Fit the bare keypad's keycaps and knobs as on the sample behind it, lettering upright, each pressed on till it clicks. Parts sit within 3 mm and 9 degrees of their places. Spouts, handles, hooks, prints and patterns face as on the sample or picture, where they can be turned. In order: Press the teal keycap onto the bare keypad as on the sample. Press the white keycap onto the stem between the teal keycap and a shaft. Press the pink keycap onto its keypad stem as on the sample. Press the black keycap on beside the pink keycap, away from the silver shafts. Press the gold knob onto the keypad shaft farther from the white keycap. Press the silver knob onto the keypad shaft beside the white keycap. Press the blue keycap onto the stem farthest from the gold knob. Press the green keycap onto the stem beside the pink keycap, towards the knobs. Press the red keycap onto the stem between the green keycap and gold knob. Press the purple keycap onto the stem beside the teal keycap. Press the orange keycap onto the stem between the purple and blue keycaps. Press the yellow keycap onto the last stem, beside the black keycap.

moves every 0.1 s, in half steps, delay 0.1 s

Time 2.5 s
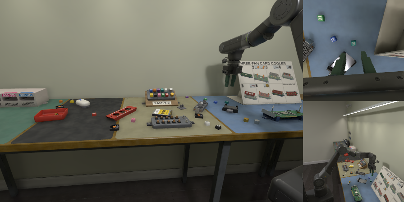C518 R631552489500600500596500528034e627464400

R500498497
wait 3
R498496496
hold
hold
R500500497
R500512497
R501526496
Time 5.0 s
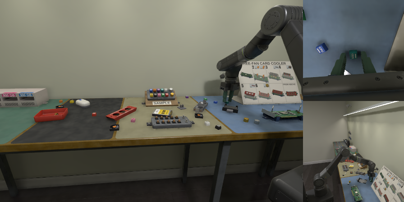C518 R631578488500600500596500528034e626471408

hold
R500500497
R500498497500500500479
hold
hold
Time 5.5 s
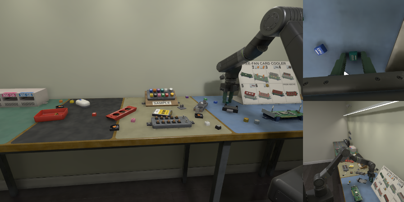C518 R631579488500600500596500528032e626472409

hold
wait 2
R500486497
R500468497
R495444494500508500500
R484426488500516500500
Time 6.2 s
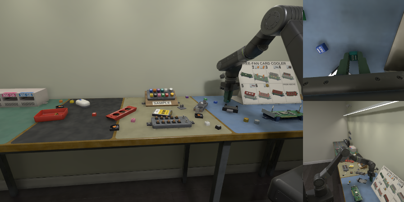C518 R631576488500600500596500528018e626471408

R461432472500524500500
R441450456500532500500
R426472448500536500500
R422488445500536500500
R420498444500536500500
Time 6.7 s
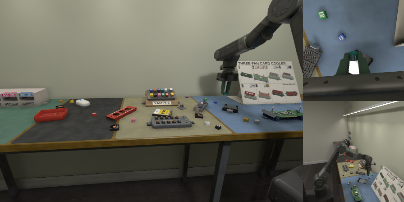C518 R619562479500600500600500503018e622462396

R419500441499536502500
R420498444499536502500
R420498444500536500500
R420498444500536500500
R420500444499536502500
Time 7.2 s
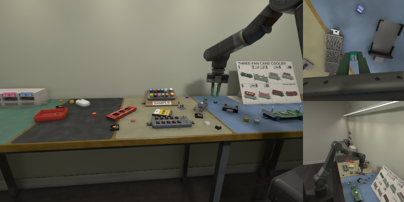C518 R597562464501600500595500469018e613456386

R422498445499536502500
R421498442500536500500
R421498442500536500500
R422500445500536503500
R422498445500536503500
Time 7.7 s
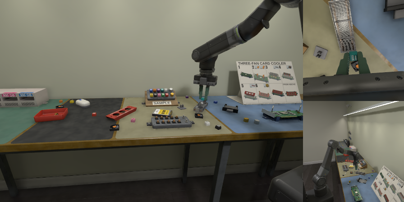C518 R574562449501600500579499439018e605454377

R422498445500536500500
R422498445500536500500
R422500445499536502500
R423498443499536502500
R423498443499536502500
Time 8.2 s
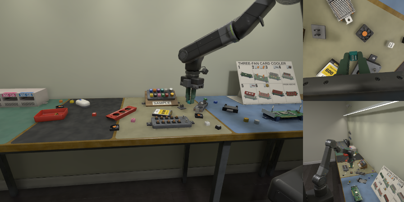C518 R552562434501600500554500416018e597454369

R423500446500536500500
R428506449500536500500
R442514457500536503500
R459518468500534503500
R478518482500524500500
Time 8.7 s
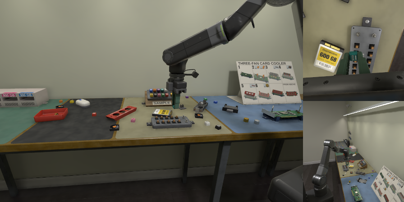C518 R532564420500600500522500402018e588456364

R493516493500516500500
R500508497
hold
hold
hold
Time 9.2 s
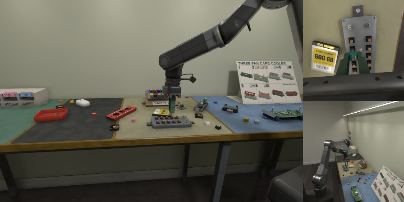C518 R528567417500600500509500400018e585458364

hold
hold
R506496499
R507496500
R504498501
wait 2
R503504500
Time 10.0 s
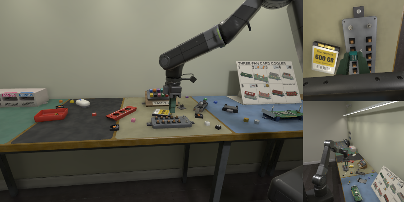C518 R529567418500600500509500400018e585458364

R504512501
R504516501
R504514501
R503512500
R503510500
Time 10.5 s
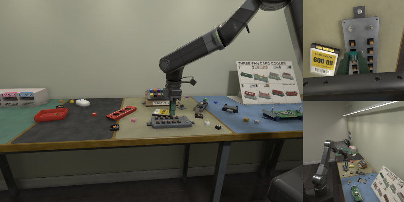C518 R529571418500600500509500400018e584459365

R503510500
R503510500
R503512500
R503514500
R503518500
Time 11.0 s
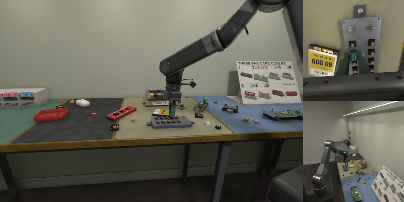C518 R529573418500600500509500400018e583460365

R503520500
R503516500
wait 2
R504506498
R504500498498500499510
R504498498
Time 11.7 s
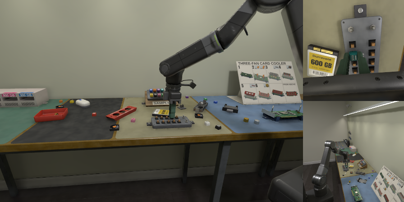C518 R529574418500600500509500400018e583460366

R503498500500500500500
hold
hold
hold
R503484500
R507468497
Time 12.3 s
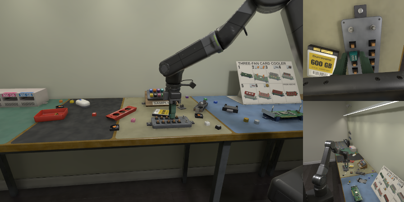C518 R529574418500600500509500400028e583460366

R523450494500498500500
R544442489500496500506
R571456486500494500500
R594478481500492500500
R603494479500492500500
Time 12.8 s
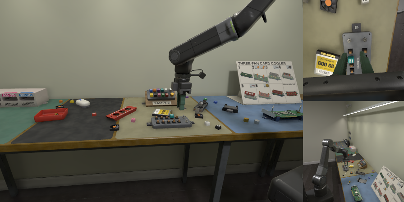C518 R541562416500600500513500401028e593453361

R604502478500492500500
R597512480500492500500
R585522484500492500500
R561534487500492500500
R539538490500492500500
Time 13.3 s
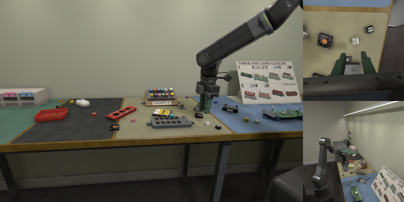C518 R566565411499600500520500402034e608445355

R520532497
R508522499501498498500
hold
R500502500500498500500
hold
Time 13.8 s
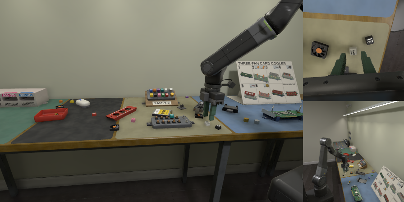C518 R570572410500600500524500403034e607446357

hold
R501498498
hold
hold
R498500499
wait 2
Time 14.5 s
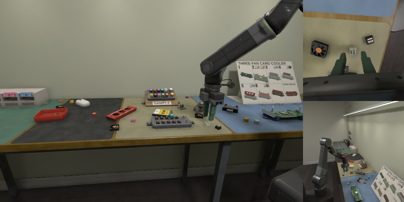C518 R570572410500600500524500403034e607446357

hold
R503510500
R503522500
R503528500
R503526500
R503520500
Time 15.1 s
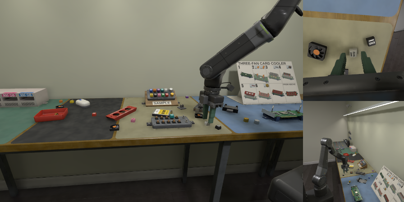C518 R570576410500600500524500403034e604448360

R500512500
R501506498
hold
hold
R500498500500502500478
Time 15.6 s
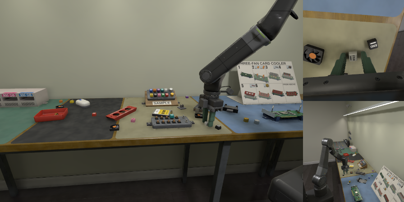C518 R570580410500600500524500403034e602449361

hold
hold
hold
hold
hold
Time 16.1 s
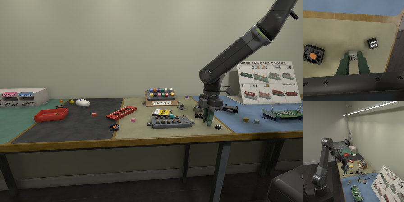C518 R570579410500600500523500403018e602449361

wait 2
R503484500
R503470500500498500500
R501456498500490500500
R498452499500482500500
R496460499500472500500
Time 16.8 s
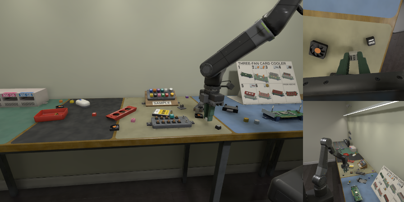C518 R570572410500600500528500404018e606447358

R493472503500466500500
R492482501500464500500
R492484501500462500500
R489486502500462500500
R488488504500464500500
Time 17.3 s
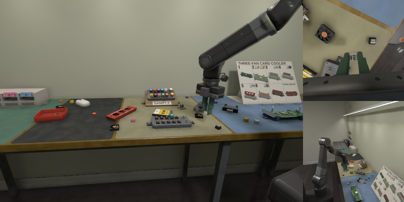C518 R567566411500600500558500419018e609445355

R488490504500464500500
R488490504500464500500
R486490502500464500500
R486492502500462500500
R485494504500462500500
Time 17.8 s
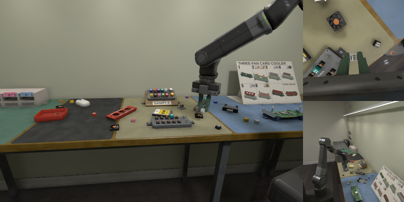C518 R563563412500600500583500444018e608446355

R485494504500464500500
R483494503500464500500
R483496503499462502500
R485496504499462502500
R485496504500464500500
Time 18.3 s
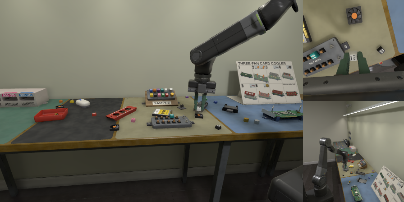C518 R559562413500600500597500477018e605447356

R483498503500464500500
R483498503500464500500
R485498504500464500500
R485498504502462501500
R485498504502462501500
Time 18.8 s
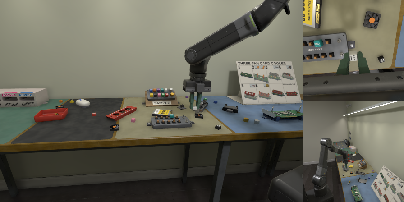C518 R554562414500600500599500512018e602448358

R483498503500464500500
R483500503500464500500
R483500503500462500500
R485498504500462500500
R485498504500464500500
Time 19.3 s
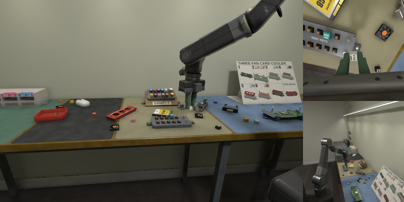C518 R549562415500600500589500546018e599449359

R486500502500464500500
R485500504500464500500
R485500504500462500500
R484502501500462500500
R483502503500464503500
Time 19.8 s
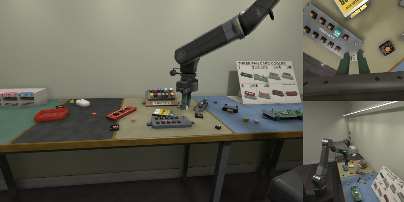C518 R544562417501600500567500575018e596451360

R485502504500464503500
R486502502500464500500
R486504502500462500500
R485506504500462500500
R488508504500464500500
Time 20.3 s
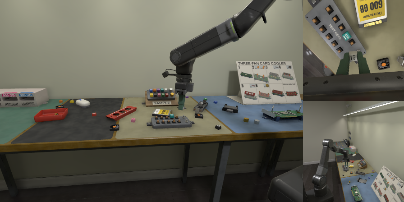C518 R539564418500600500533500594018e592454362

R489508502500464500500
R489508502502464501500
R492512501502464501500
R494514501500464500500
R497514500500474500500
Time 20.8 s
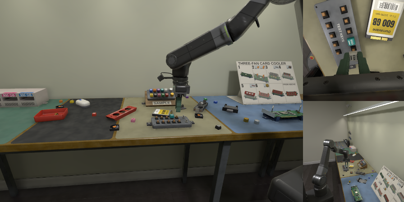C518 R536567418500600500502500600018e589455363

R500512500500484500500
hold
hold
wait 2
R501506498
R502512497
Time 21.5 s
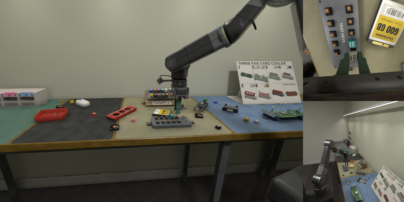C518 R535569419500600500491500600018e588457364

R504512498
R503510500
R503510500
R501510498
R501510498
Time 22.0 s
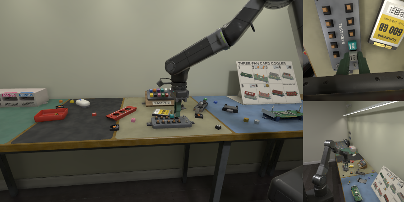C518 R535572419500600500492500600018e586458365

R501514498
R501518498
R501518498
R501516498
hold
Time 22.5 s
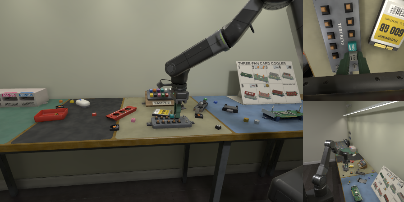C518 R535574419500600500492500600018e586458366

hold
R501506498
R501500498500500500510
R501498498
hold
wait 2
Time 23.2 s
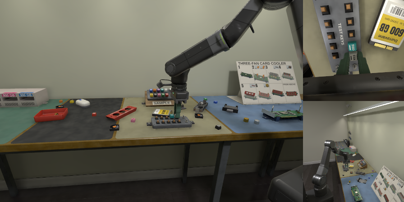C518 R535574419500600500492500600019e586458365

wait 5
R504498501
hold
hold
hold
R502486497
R500470497
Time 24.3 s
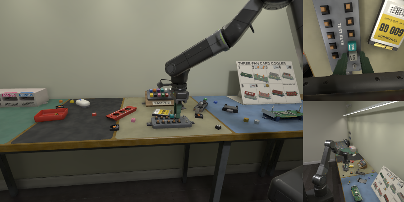C518 R536574419500600500492500600028e586458365

R483450500499504502500
R460442498500506500506
R432456496500508500500
R407478496500512500500
R398494499500514500500
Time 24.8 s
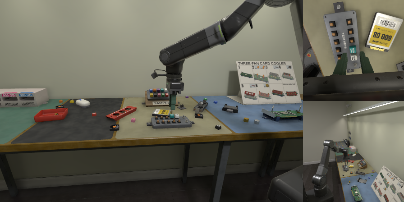C518 R527562418500600500496500600028e585458363

R396498498500512500500
R397500496499512502500
R399502497499512502500
R406512498502512501500
R418524498502512501500
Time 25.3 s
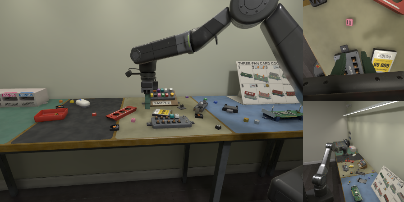C518 R498562418501600499508500600034e567472366

R441532497499512502500
R464536499499512502500
R484530498500508503500
R497520498502504501500
R501508498
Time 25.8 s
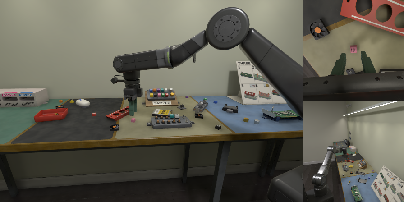C518 R483571418500600500518500598034e556485367

hold
hold
hold
R503510500
R503522500500502500500
R504526501
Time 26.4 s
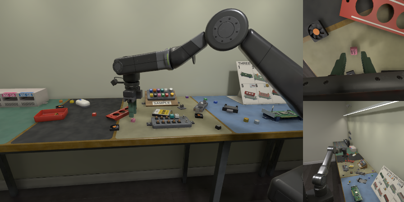C518 R483573418500600500519500598034e556486367

R503524502
R503518500
R501512498
R501504498
hold
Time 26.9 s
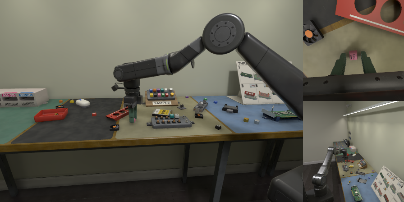C518 R483579418500600500520500598034e554488368

R503498500499500502478
hold
hold
hold
hold
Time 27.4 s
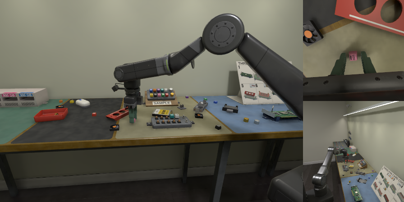C518 R483579418500600499520501598034e555488368

hold
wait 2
R503484500
R504464498
R513438495500496500500
R529422491500492500500
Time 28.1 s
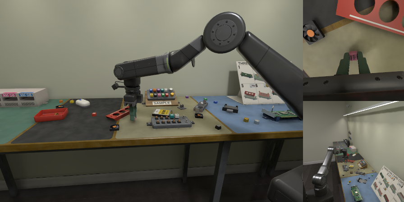C518 R483576418500600500520501598018e555487368

R560430484500490500500
R588454476500486500500
R604476470500484500500
R607492470501484498500
R606502472501486498500
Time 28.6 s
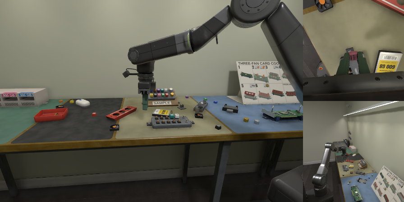C518 R501562413499600500509500600018e571468363

R597508473500486500500
R577518478500484500500
R553528484498484499500
R529528491498490499500
R512520496500494500500
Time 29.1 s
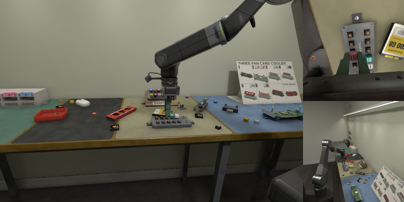C518 R523566407500600500494500600018e584457358

R506510499
R503502500
hold
hold
R500504500
R500512500
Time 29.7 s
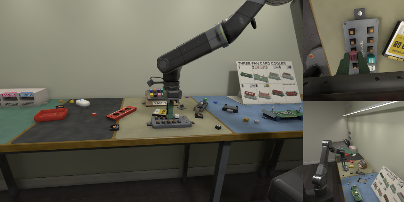C518 R525569406500600500491500600018e584457358

R500514500
R503510500
R503508500
R503510500
R501512498
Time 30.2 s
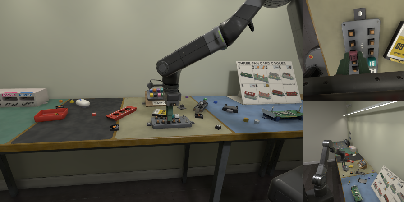C518 R524572406500600500491500600018e582458359

R501516498
R503518500
R503520500
R503516500
hold
